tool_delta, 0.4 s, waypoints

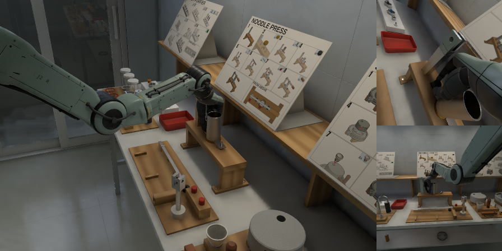R 85 603 1101, 0 100 0, 51 0 86, 10, tips 18 36 149, 22 75 150, 8 54 84, -14 50 75. Camera 746, 1 49 87, 100 -2 0

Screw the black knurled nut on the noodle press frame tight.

R501500499500500500505t491498500i508502500m500500500r500500500
